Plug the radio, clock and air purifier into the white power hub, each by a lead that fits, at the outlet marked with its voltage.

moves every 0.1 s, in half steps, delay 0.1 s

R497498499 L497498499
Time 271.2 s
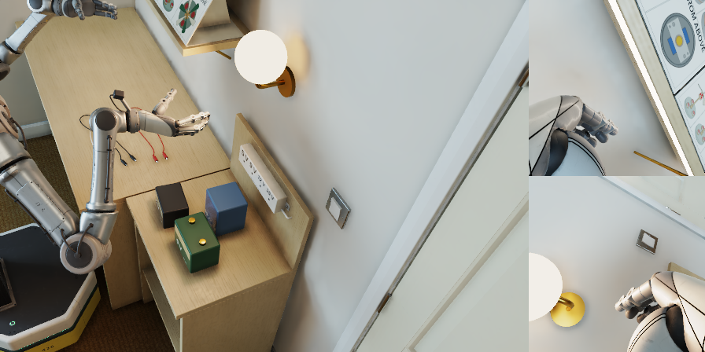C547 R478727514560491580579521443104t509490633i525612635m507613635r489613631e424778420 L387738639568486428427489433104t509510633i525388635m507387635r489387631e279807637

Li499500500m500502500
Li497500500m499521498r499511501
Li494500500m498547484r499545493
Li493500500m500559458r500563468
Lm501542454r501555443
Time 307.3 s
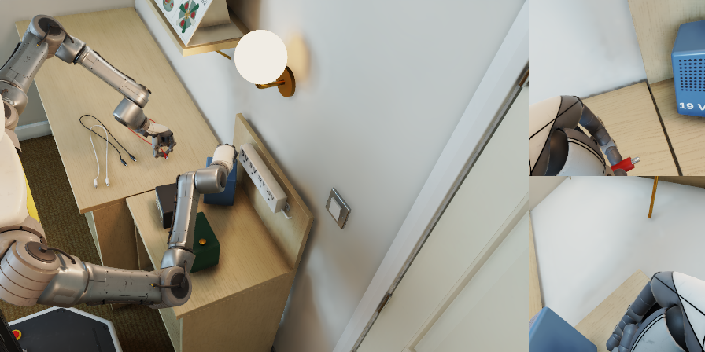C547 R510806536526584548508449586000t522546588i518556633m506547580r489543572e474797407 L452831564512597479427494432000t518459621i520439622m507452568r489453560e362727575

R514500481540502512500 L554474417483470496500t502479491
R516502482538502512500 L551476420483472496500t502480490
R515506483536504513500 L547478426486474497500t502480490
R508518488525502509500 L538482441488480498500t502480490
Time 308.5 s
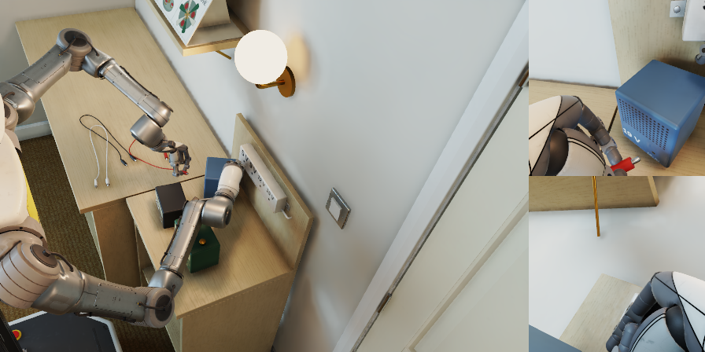C547 R515810532517560578520420557000t522547587i518555633m506547580r489543572e465808400 L472822535525591466455480413000t518459621i520438622m507452568r489453560e382734572

R490518502480498509500 L522508500491476515500t503480491
R492520501477498507500 L528510499490470517500t503480491
R493518499479498507500 L530510498490468517500t503480491
R493514499487498505500 L528512499488468518500t503480491
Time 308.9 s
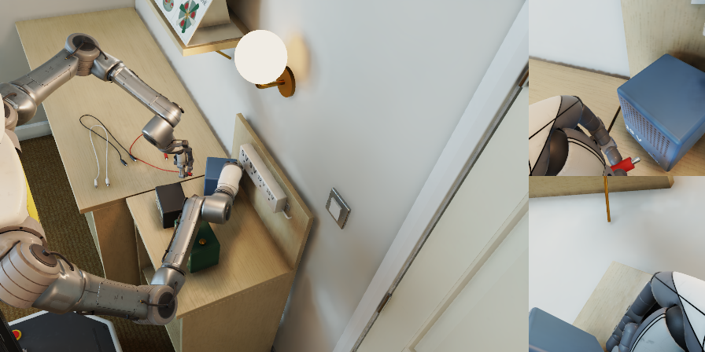C547 R513814533513570570523429567000t522547587i518555633m506547580r489543572e467807401 L476824535522591464474470408000t518459621i520438622m507452568r489453560e388736570

R497510497 L526514500488470518500t503480491
R498512496 L523526499492474516500t503480491
R498512496 L521538498493478514500t503480491
R499508498 L512548497497486508500t503480491
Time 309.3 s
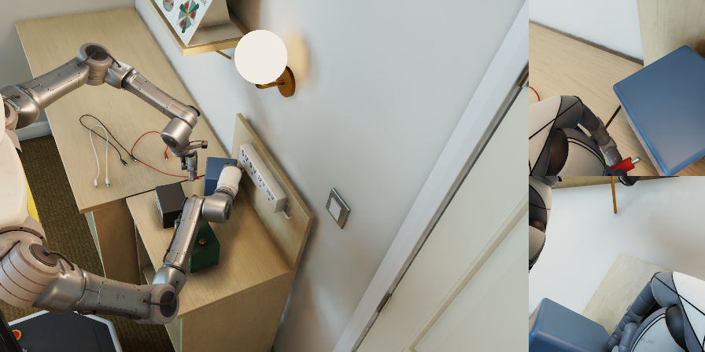C547 R513817533512573567523432570000t522547587i518555633m506547580r489543572e468806401 L482829535518590461498461408000t518459621i520438622m507452568r489453560e398740566

L504552498499494503500
Ri500498499 L500554500
L500552500
Ri500497498 L500548500
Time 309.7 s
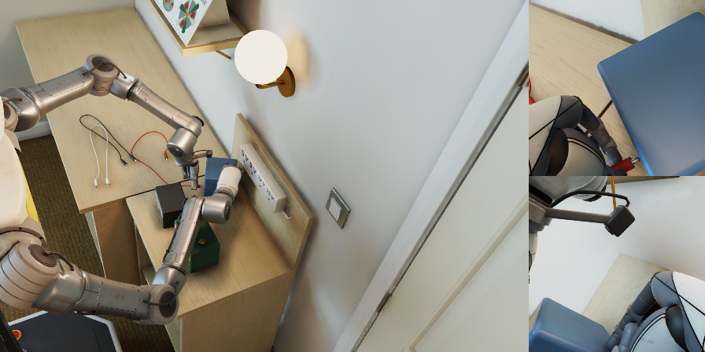C547 R513817532512573567523432569000t522547587i518556633m506547580r489543572e468806401 L483840535517590460504459409000t518459621i520438622m507452568r489453560e402747562

Ri500495498 L502538499
Ri501492497 L499522498
Ri501490496
Ri502488495 L499498498
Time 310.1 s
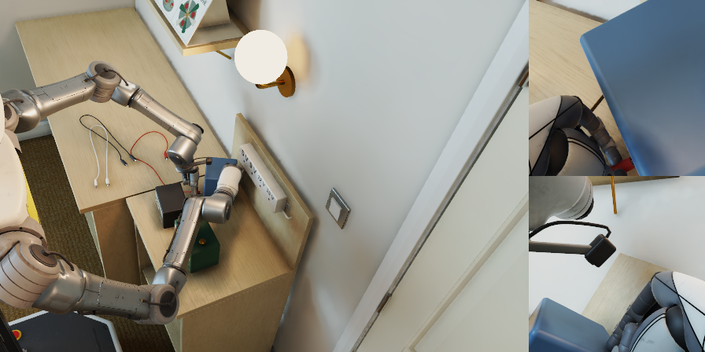C547 R513817533512573568523432569000t522547587i518556633m506547580r489543572e468806401 L483847535517590460503459409000t518459621i520438622m507452568r489453560e403753561

Ri502487494
hold
R498512496 L506498498
R498518496 L510498498501498502500
L512498497
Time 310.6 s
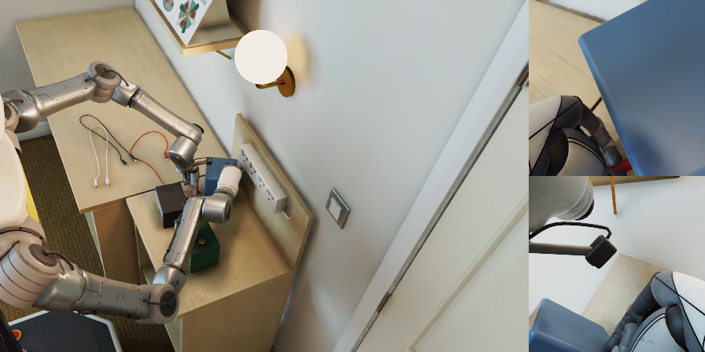C547 R513817533512572568523431569000t522547587i518555633m506547580r489543572e468806401 L484848535518590460504459409000t518459621i520438622m507452568r489453560e404753561

L511498500
Ri502487494 L508498499
hold
hold
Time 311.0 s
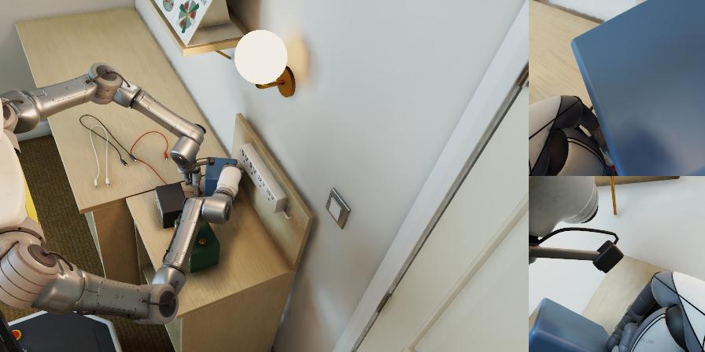C547 R513817533512572568523431569000t522547587i518555633m506547580r489543572e468806401 L485848535517590461505460409000t518459621i520438622m507452568r489453560e405753559

L511498500
L519498499
L523496499
L525496498t502479490
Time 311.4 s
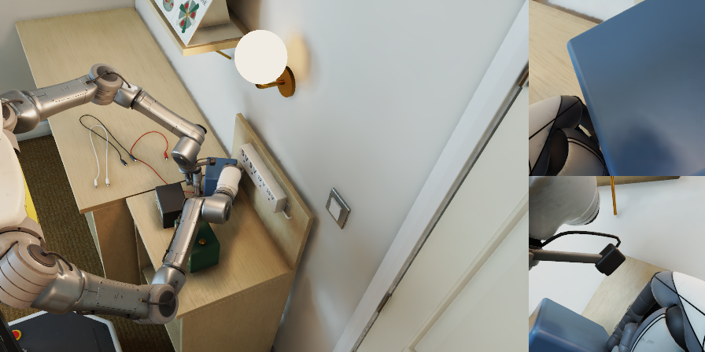C547 R513817533512572568523431569000t522547587i518555633m506547580r489543572e468806401 L486848535517590461505460409000t518459621i520439622m507452568r489453560e406753559

L521498498t502479490
Lt502479490
Lt502479491
Lt502479491
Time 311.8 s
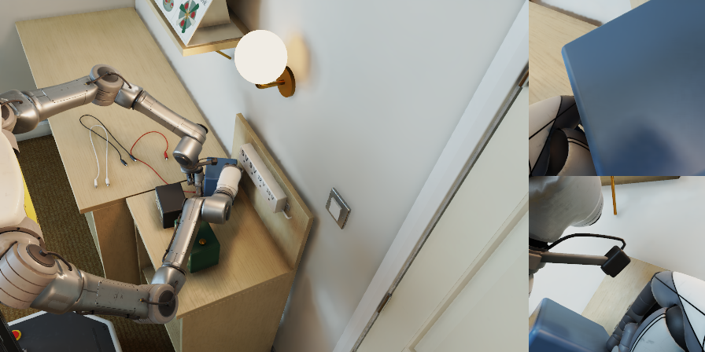C547 R513817533512572568523431569000t522547587i518555633m506547580r489543572e468806401 L487847536517590461505460409000t518459621i520439622m507452568r489453560e407754558

Lt502479491
Lt502479491
L514498496t502479491
L509498496t502479491
L503498497t502479491
L497500497t502479491
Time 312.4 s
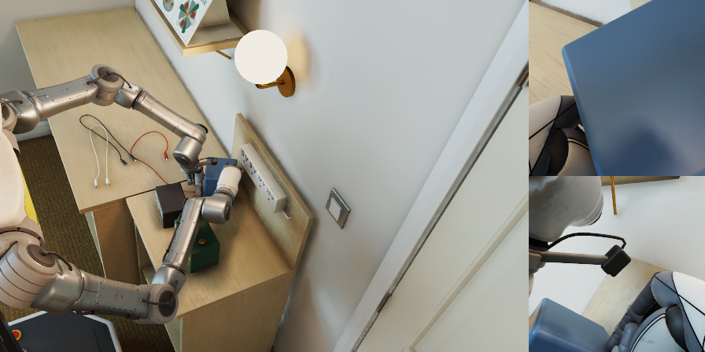C547 R513817533512572568523431569000t522547587i518555633m506547580r489543572e468806401 L487847535518590461505460409000t518459621i520439622m507452568r489453560e407753558

L492500497t502479491
L492500497t502480491
Lt502480490
Lt502480490
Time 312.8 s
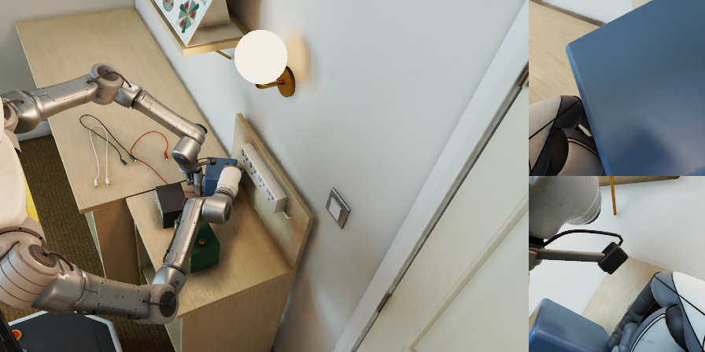C547 R513817533512572568523431569000t522547587i518555633m506547580r489543572e468806401 L487847535518590461504460409000t518458622i520438622m507452568r489453560e406753559

Lt502480490
Lt502480490
L504500498t502480490
L514502498t502480490
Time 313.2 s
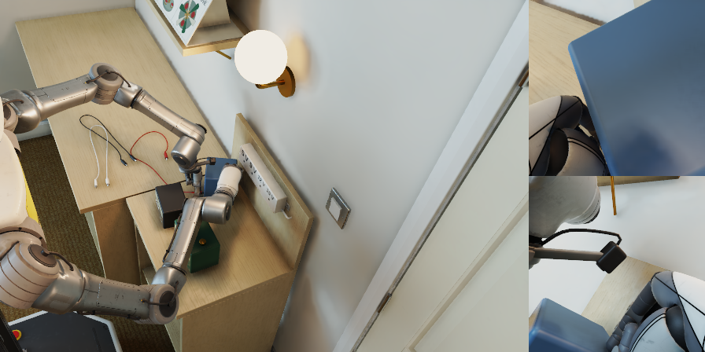C547 R513817533512572568523431569000t522547587i518555633m506547580r489543572e468806401 L486847535517590461505460409000t518459621i520438622m507452568r489453560e406753559

L525504498t502480490
L523504497t502480491
L521504498t502479491
L518502501t502479491
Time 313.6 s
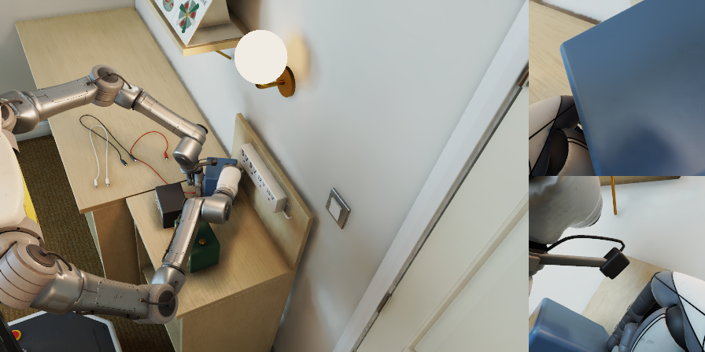C547 R513817533512572568523431569000t522547587i518556633m506547580r489543572e468806401 L487848535517590461505460409000t518459621i520439622m507452568r489453560e407754558

L516500502t502479491
L516498497t502479491
L517498493t502479491
L517494495t502479491
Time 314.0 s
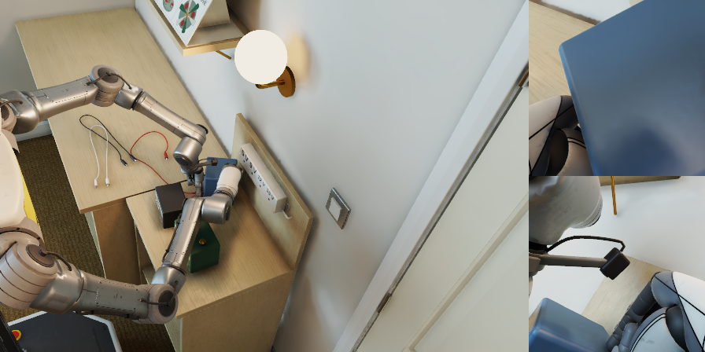C547 R513817533512572568523431569000t522547587i518556633m506547580r489543572e468806401 L487848535517590461505460409000t518459621i520439622m507452568r489453560e407754558

L516490497t502479491
L514490498t502479491
L514492496t502479491
L512496497t502479491
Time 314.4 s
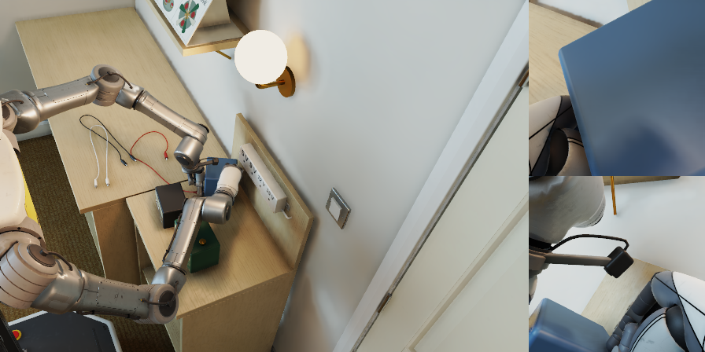C547 R513817533512572568523431569000t522547587i518555633m506547580r489543572e468806401 L488847535517590461505460409000t518459621i520439622m507452568r489453560e408753558

L512500497t502479491
L507502497t502480490
Lt502479490
Lt502479490
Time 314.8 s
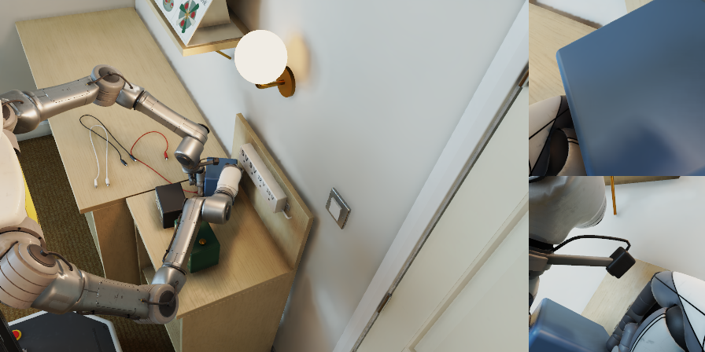C547 R513817533512572568523431569000t522547587i518555633m506547580r489543572e468806401 L489847535518590461504460409000t518459621i520439622m507452568r489453560e408754558

Lt502479491
Lt502479491
Lt502479490
Lt502479490
L499500498t502479490
L493500499t502479490
L490500498t502480491
Lt502482492i503517491
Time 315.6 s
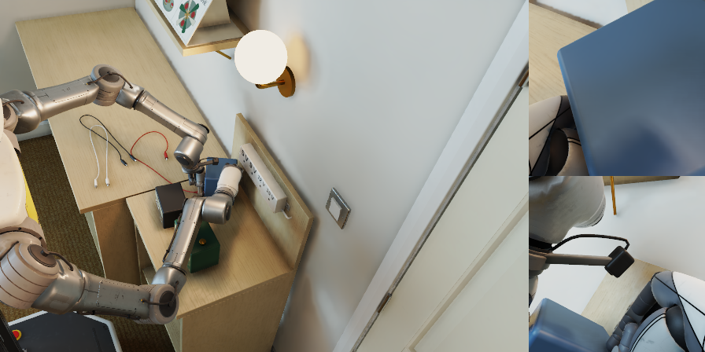C547 R513817533512572568523431569000t522547587i518555633m506547580r489543572e468806401 L489847535518590461504459409000t518459621i520439622m507452568r489453560e407753558

Lt502480491i503519489
Lt502479490
Lt501484493i503515492
Lt500495498i501505498
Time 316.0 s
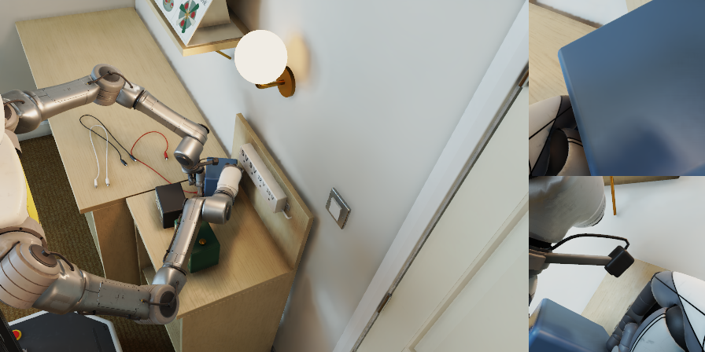C547 R513817533512572568523431569000t522547587i518555633m506547580r489543572e468806401 L488847535518590461504460409000t518459622i519438622m507452568r489453560e407753558

Lt500501500i499500500
Li500499500
L496502500t500501500
Lt500501500i500499500
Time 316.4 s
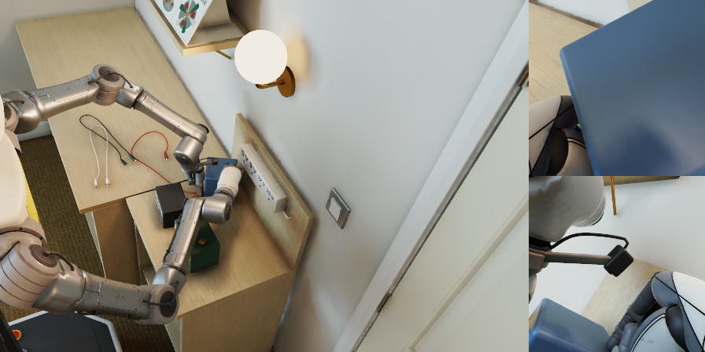C547 R513817533512572568523431569000t522547587i518555633m506547580r489543572e468806401 L488847535517590461504460409000t518460622i519437623m507452568r489453560e407753558

Lt500503500i500497500
Lt499508500i499492500m500501503r500501503
Lt499509500m500501507r500503506
Lt499506500i499496501m500502508r500503507
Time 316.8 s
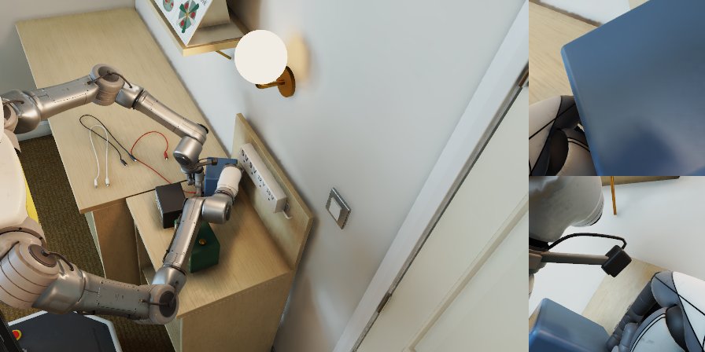C547 R513817533512572568523431569000t522547587i518555633m506547580r489543572e468806401 L488847535517590461505460409005t517464622i519434623m507452569r489453561e407753558

Lt500502500m500500507r500502507
L502498499m500500505r500501505
R497512499 L504498498
R497492497 L504498498m500500502
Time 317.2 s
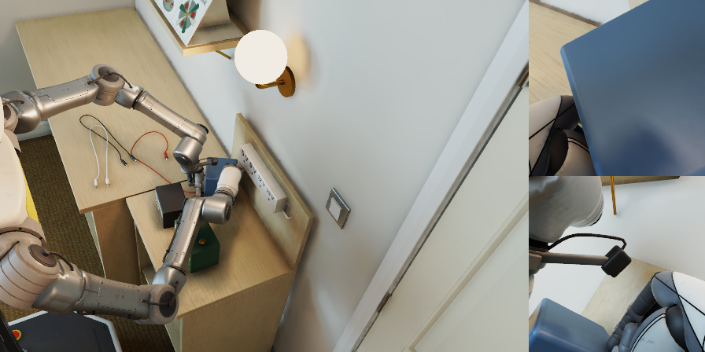C547 R513817533512572568523431569000t522547587i518555633m506547580r489543572e468806401 L488847535517590461505460409012t516470622i518429624m507453578r489457570e407753558

R497470493 Lr500500501
R498452470498498501500 L499498498
R499448442496498500500i499505503 L498492496
R499462416496496500500i497515507 L498472496
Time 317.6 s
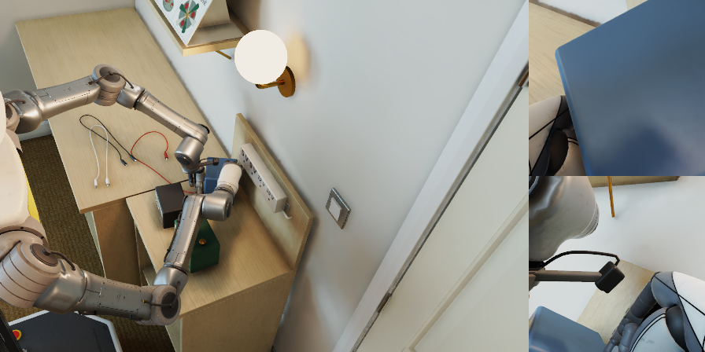C547 R513812531511574567523433570000t522547587i521543627m506547580r489543572e470805398 L489848536517590461505459409012t516470622i518429624m507453579r489457571e407753558

R499476400496494502500i498511506 L498452496
R499482394494494502500i499504503 L498438496e499460509
R499482394494494502500 L499430498
R499484394494492502500i500499500 L495428498500502500500
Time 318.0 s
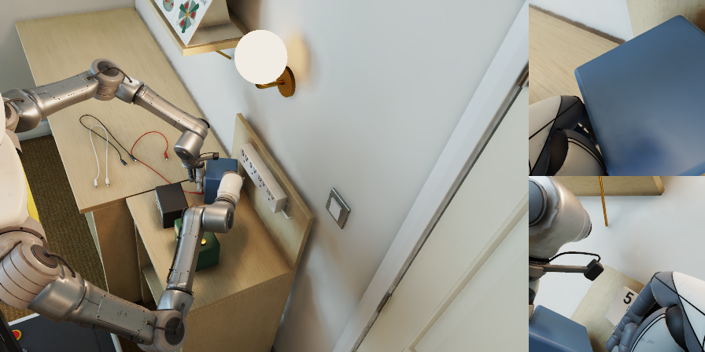C547 R513806511510576564521435573000t522547587i518555634m506547580r489543572e476804379 L488839535518590461504460409012t516470622i518429624m507453579r489457571e406748560

R500484396494492502500 L491430499
R500482396494492502500 L480432498502502499500
R500482396494494502500 L462436497504504498500
R497482395494494502500 L437438494507508497500
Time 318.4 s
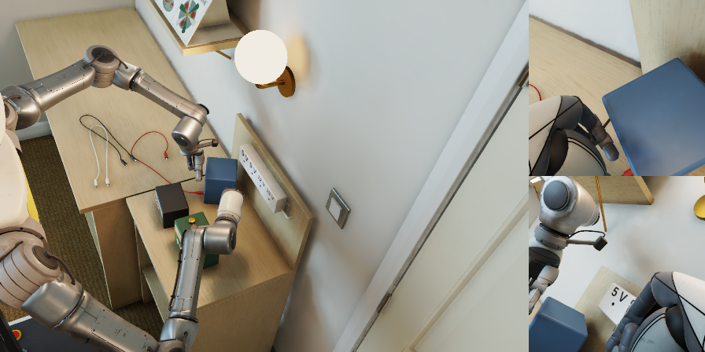C547 R513803489506578562519438576000t522547587i518554634m506547580r489543572e481796356 L486824535518591462503460408012t516470622i518429624m507453579r489457571e403738563

R497482395494494502500 L417442494509510496500
R498482397493492503500 L409446495508510494500
R500484396493492503500 L409448495508510494500
R500482396494494502500 L411452494509510496500
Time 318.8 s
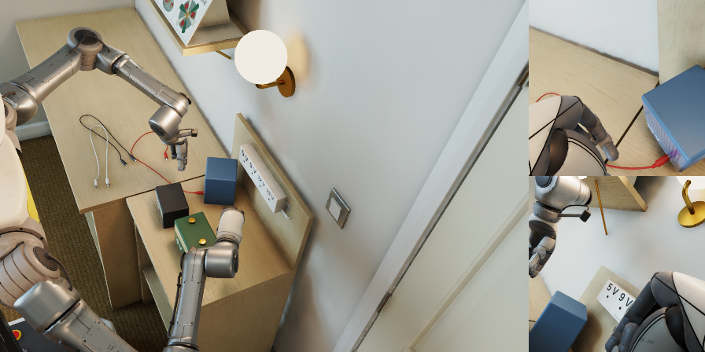C547 R513799466503581559516442580000t522547587i518554634m506547580r489543572e483781333 L471811534520592466496466406012t516470622i518429624m507453579r489457571e390728570

R499484399494494502500 L419456493510508498500
R498486414494494502500 L441468494506506498500
R499488431496496502500 L462482498504504498500
R503490440496496502500e499390472 L474490500503504501500
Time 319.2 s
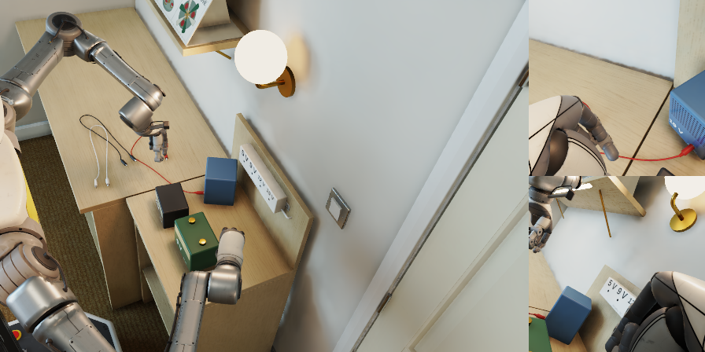C547 R513796445500583556513445582000t522547587i518554634m506547580r489543572e482755315 L455802533521593471490473404012t516470622i518429624m507453579r489457571e377720573

R504488431494498502500e483428470 L482490499
R497482416494496502500e456480451 L489494500
R494482403494494502500e443506446
R496480402494492500500e445498452
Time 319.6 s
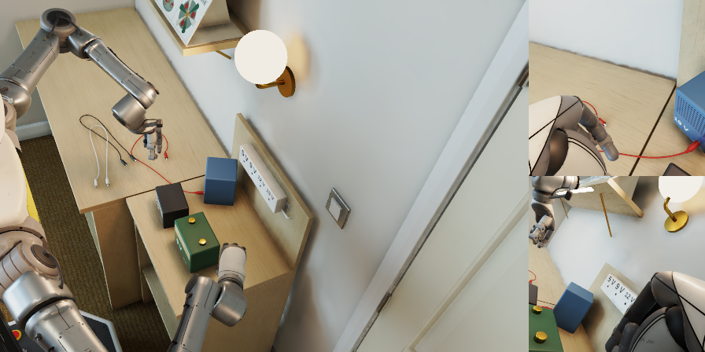C547 R513794430498585553512447584000t522547587i518554634m506547580r489543572e477740306 L451801534521594472488474404012t516470622i518429624m507453579r489457571e373719573

R498484418494492502500
R500488439
R500492463496498502500
R500496485
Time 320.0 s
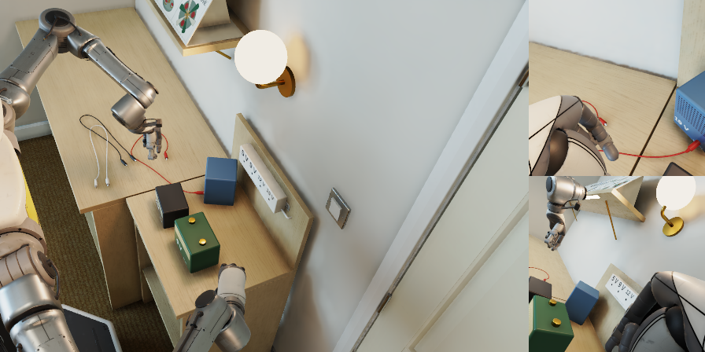C547 R513791412496586551509450586000t522547587i518554634m506547580r489543572e466739296 L451800533520594472488474404012t516470622i518429624m507453579r489457571e373719573

hold
hold
R497498499
hold
hold
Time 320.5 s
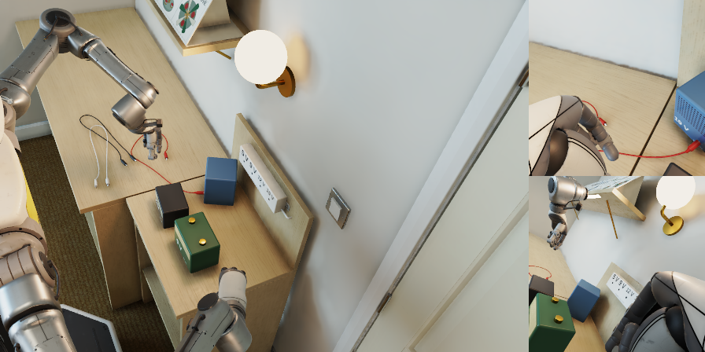C547 R513790410495587549509451587000t522547587i518554634m506547580r489543572e465737296 L451800533520594472488474404012t516470622i518429624m507453579r489457571e373719573

R496498500 L496500502
hold
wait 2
L497498499e507486497
Le516466491
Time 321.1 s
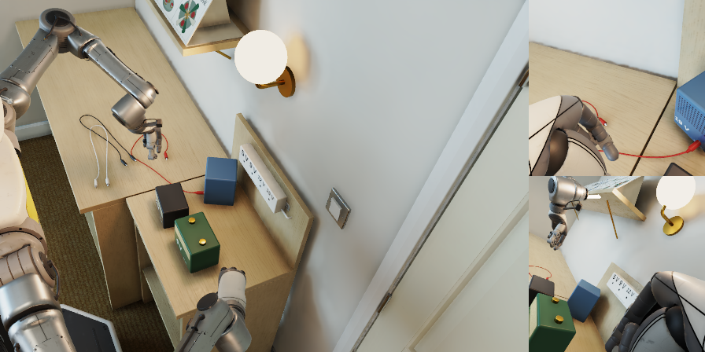C547 R513790410495587549509451587000t522547587i518554634m506547580r489543572e465737296 L451801533520594472488474404012t516470622i518429624m507453579r489457571e373719573

Le518452490
Le521448487
Le523448484
Le525448481
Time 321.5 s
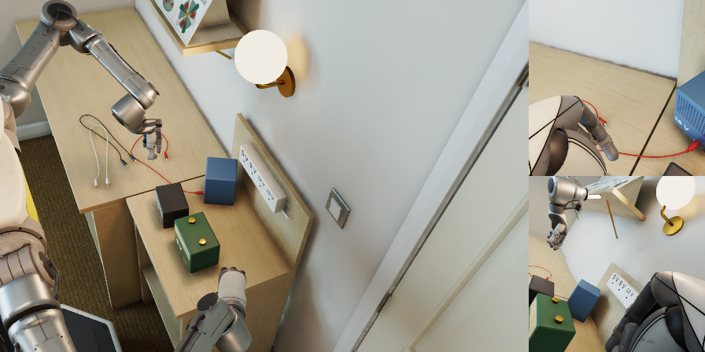C547 R513790410495587549509451587000t522547587i518554634m506547580r489543572e465737296 L451801533521594472488474404012t516470622i518429624m507453579r489457571e376710571

R496498502 Le525452481
hold
hold
hold
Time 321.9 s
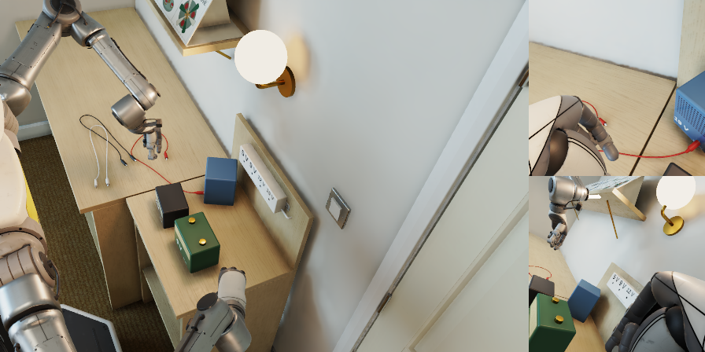C547 R513791411495587549509451587000t522547587i518554634m506547580r489543572e465737296 L451800533521594472488474404012t516470622i518429624m507453579r489457571e380701568

R497500525502500499500
R498504553504502498500
R498508579504504498500
R498510594504504498500
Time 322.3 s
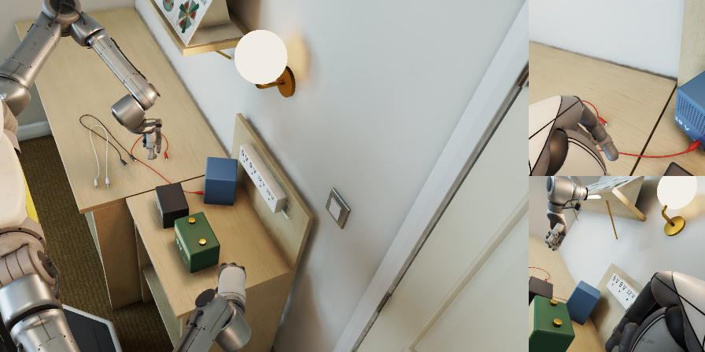C547 R513791416496586551509450586000t522547587i518554634m506547580r489543572e468740298 L451800533520594472488474404012t516470622i518429624m507453579r489457571e380701568

R498506588506504498500e557502552
R496504573506506498500e551486548
R496502562e543496545 L496498500
R494502568506502498500e531548543 L507504501
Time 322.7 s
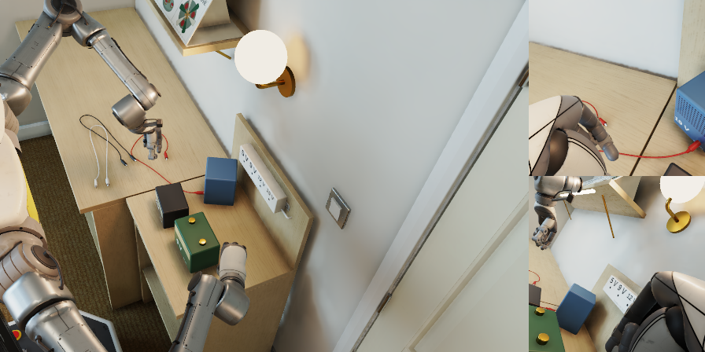C547 R513793432497585553511448585000t522547587i518554634m506547580r489543572e480740309 L451801533520594472488474404012t516470622i518429624m507453579r489457571e380701568

R494506578507504497500 L527514502496498502500
R499510585507506497500 L546528502495496504500
R503510594506506498500 L567540504492494506500e565528485
R502510603506506498500 L583548506490492506500
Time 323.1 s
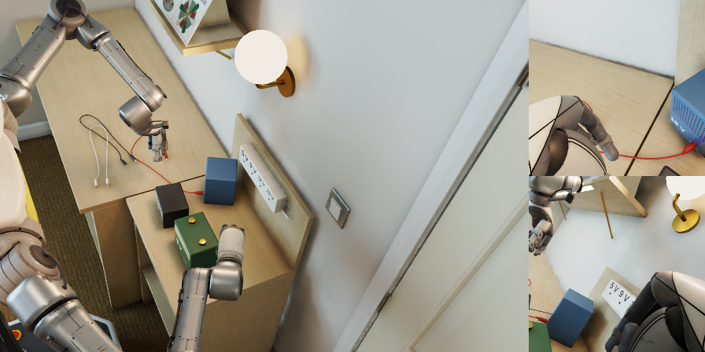C547 R512795451499583556513445582000t522547587i518554634m506547580r489543572e484758319 L456804534519594470490472405012t516470622i518429624m507453579r489457571e386703567

R499510607507508497500 L590552508490492506500
R497510607507508497500 L589554506489492505500
R496510608507506497500 L578552504491492504500
R496510608507506497500 L564550503493494503500
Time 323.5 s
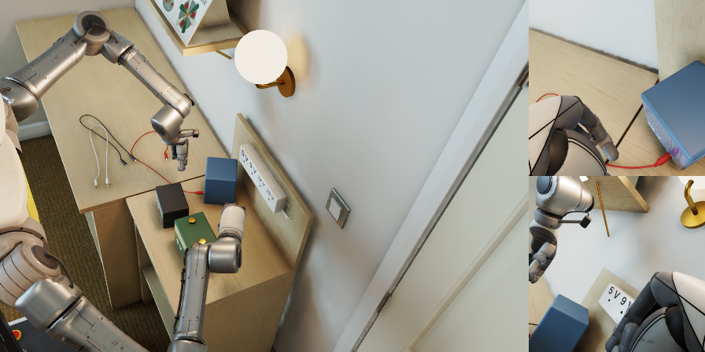C547 R513798474501581559516442580000t522547587i518554634m506547580r489543572e486781340 L475815535516592464497464407012t516470622i518429624m507453579r489457571e402713563

R497510607507508497500 L542544502496496502500
R497510607507508497500 L522540501497498499500
R497510606507506497500 L509536501499498498500
R497510606507506497500 L504538498
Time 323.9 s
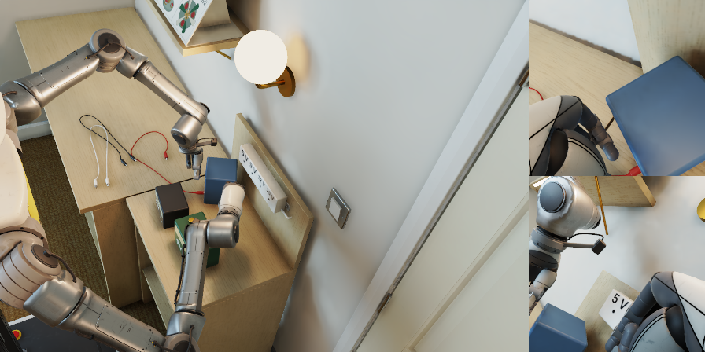C547 R513800497505578562518438576000t522547587i518554634m506547580r489543572e484794364 L486825536514591460501460408012t516470622i518429624m507453579r489457571e410723559

R499510607506506498500 L502538499
R499512607506508498500 L499540498
R498512598506508498500 L497540499
R497516586506506498500 L497540499
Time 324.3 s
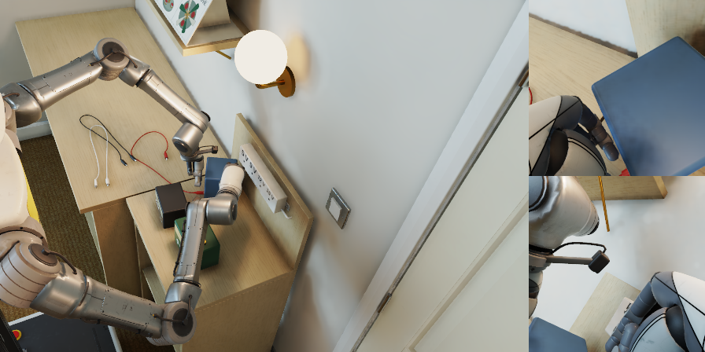C547 R513803521507576565520435573000t522547587i518554634m506547580r489543572e479799387 L487834536515591460502460408012t516470622i518429624m507453579r489457571e412729558

R499526550 L497538497
R501536517 L499538498500500500500
R502542499 L498536496
R498540496502502499500 L498530496e514522487
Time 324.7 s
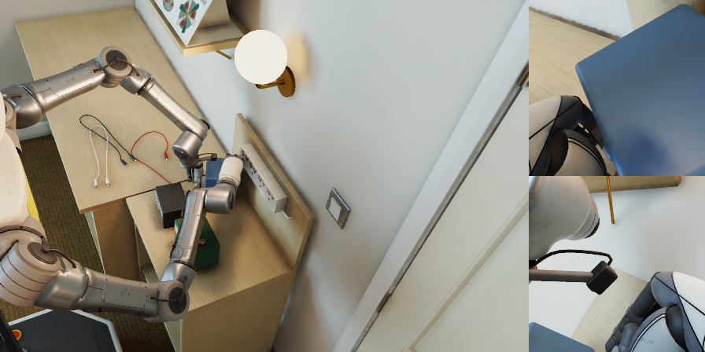C547 R513809533509574566521433571000t522547587i518554634m506547580r489543572e474801400 L486844536515591460502459409012t516470622i518429624m507453579r489457571e414736556

R498532496 L497518499e508514492
R499522498 L499504498e503510497
R499516498 Le505506496
R498514496
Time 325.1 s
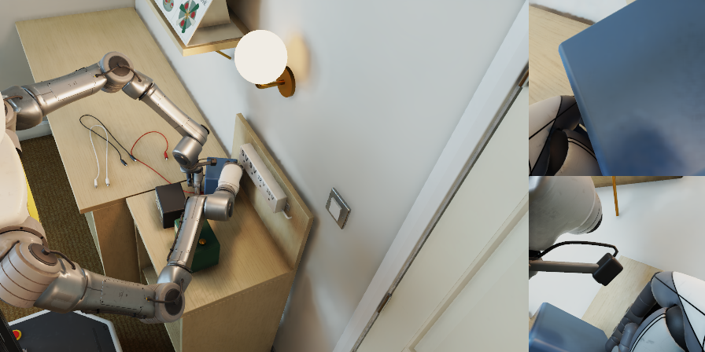C547 R513816533510574567521433571000t522547587i518554634m506547580r489543572e471803400 L486848536515591460502460409012t516470622i518429624m507453579r489457571e415738555

R498508496
hold
Ri500497499
Ri500496500
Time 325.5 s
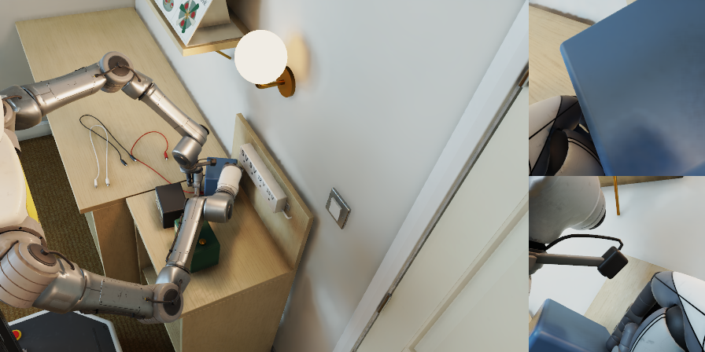C547 R512817533510573567521432570000t522547587i518556634m506547580r489543572e471803400 L486848536515591460502460408012t516470622i518429624m507453579r489457571e415738555

hold
Ri500496499
L501498497
Ri501495498
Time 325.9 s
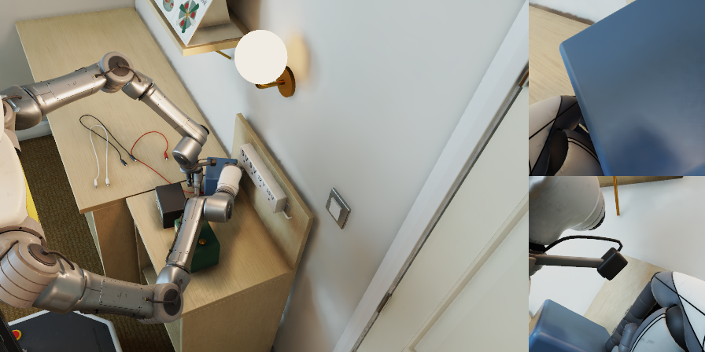C547 R512817533510573567521432570000t522547587i518555635m506547580r489543572e471803400 L486848536515591460502460408012t516470622i518429624m507453579r489457571e415738555

Ri501493498
Ri501492497
Ri502490497
Ri502489496
Ri502488496 Lt500497500i500504500
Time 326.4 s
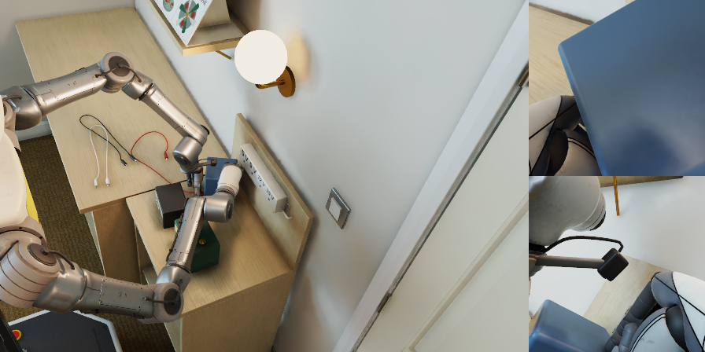C547 R513817533510573567521432570000t522547587i518553635m506547580r489543572e471803400 L487848535515591460502460409012t516470622i518429624m507453579r489457571e416738555

Ri502489495 Lt501496500i501505500
Ri502489495 Li501505500
Lt501496500i501505500
Ri501490496 Lt500496500i500505500
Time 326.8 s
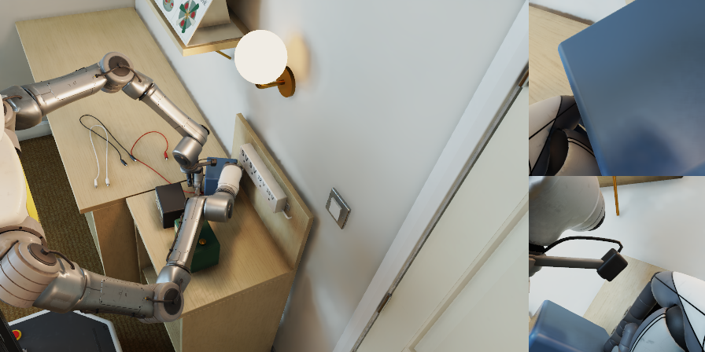C547 R513817533510573567521432570000t522547587i519552634m506547580r489543572e471803401 L487848535515591460502460409006t517466622i519434624m507453579r489457571e416738555

Ri501491496 Lt500496501i500505500
Ri502490496 Lt500501500i500505500
Ri502488495 Li501505500
Ri502489495 Lt500494498i501506497r500500499
Ri502488495 Lt502483495i503513492m500500497r500500497
